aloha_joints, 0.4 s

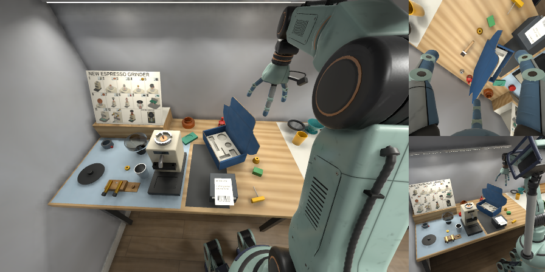R joints 26 14 71 4 86 -111, 452 -203 1153, 0 0 -100, 8 100 0, 142, tips 0 -82 146, 71 41 147, -71 41 146. Torso joints 214. Base. Camera 52 186 1463, 66 -20 -72, -29 -96 0
[0.449, 0.237, 1.233, 0.075, 1.507, -1.933, 1.00, 0.000, -0.082, 0.146, 0.071, 0.041, 0.147, -0.071, 0.041, 0.146, 0.214, 0.000, 0.000, 0.000]

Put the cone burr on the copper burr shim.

[0.447, 0.237, 1.233, 0.074, 1.507, -1.931, 1.00, 0.000, -0.082, 0.147, 0.071, 0.041, 0.147, -0.071, 0.041, 0.147, 0.214, 0.002, -0.041, 0.027]
